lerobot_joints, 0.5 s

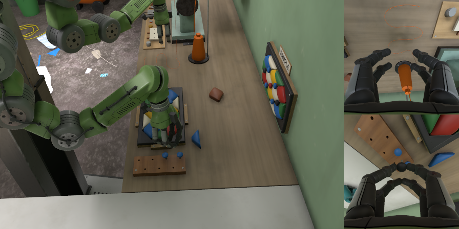R joints -26 -3 29 94 110 148 78, 463 -52 892, 17 -10 -98, 44 90 -1, 17, tips 18 -16 146, 18 17 146, -18 7 143, -18 -6 143. L joints 58 -12 76 44 134 128 -4, 328 586 929, 6 8 -99, -17 98 7, 46, tips 18 31 146, 18 -31 147, -18 -31 146, -18 31 146. Torso joints 739. Base. Camera 643 -774 1704, -17 72 -68, 98 17 -6
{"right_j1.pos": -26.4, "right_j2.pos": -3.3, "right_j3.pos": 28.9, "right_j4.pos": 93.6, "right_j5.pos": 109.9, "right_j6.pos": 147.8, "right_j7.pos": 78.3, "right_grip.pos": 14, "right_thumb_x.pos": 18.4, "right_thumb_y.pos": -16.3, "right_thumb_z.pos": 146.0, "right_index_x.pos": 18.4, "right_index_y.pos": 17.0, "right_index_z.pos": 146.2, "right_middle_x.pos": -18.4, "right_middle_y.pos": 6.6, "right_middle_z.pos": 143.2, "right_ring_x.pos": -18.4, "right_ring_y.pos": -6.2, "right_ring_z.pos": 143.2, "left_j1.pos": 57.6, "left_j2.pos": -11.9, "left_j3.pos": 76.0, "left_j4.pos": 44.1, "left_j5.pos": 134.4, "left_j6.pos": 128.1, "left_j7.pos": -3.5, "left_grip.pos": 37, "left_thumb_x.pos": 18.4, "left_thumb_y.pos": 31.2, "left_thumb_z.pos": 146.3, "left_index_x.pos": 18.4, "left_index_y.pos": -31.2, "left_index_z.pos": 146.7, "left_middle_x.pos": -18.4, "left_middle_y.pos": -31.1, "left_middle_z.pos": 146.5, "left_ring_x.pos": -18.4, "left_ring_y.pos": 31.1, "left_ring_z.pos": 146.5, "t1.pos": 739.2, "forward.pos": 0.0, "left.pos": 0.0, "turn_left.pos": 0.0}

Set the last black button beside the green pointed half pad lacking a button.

{"right_j1.pos": -33.8, "right_j2.pos": -4.2, "right_j3.pos": 30.0, "right_j4.pos": 93.5, "right_j5.pos": 121.1, "right_j6.pos": 141.8, "right_j7.pos": 55.3, "right_grip.pos": 2, "right_thumb_x.pos": 18.4, "right_thumb_y.pos": -6.9, "right_thumb_z.pos": 142.6, "right_index_x.pos": 18.4, "right_index_y.pos": 3.4, "right_index_z.pos": 141.4, "right_middle_x.pos": -18.4, "right_middle_y.pos": 2.3, "right_middle_z.pos": 141.1, "right_ring_x.pos": -18.4, "right_ring_y.pos": -2.2, "right_ring_z.pos": 141.7, "left_j1.pos": 57.6, "left_j2.pos": -12.0, "left_j3.pos": 76.0, "left_j4.pos": 44.2, "left_j5.pos": 134.4, "left_j6.pos": 128.2, "left_j7.pos": -3.5, "left_grip.pos": 37, "left_thumb_x.pos": 18.4, "left_thumb_y.pos": 30.8, "left_thumb_z.pos": 146.3, "left_index_x.pos": 18.4, "left_index_y.pos": -31.0, "left_index_z.pos": 146.7, "left_middle_x.pos": -18.4, "left_middle_y.pos": -30.4, "left_middle_z.pos": 146.1, "left_ring_x.pos": -18.4, "left_ring_y.pos": 30.6, "left_ring_z.pos": 146.2, "t1.pos": 739.3, "forward.pos": -0.1, "left.pos": 0.0, "turn_left.pos": 0.0}
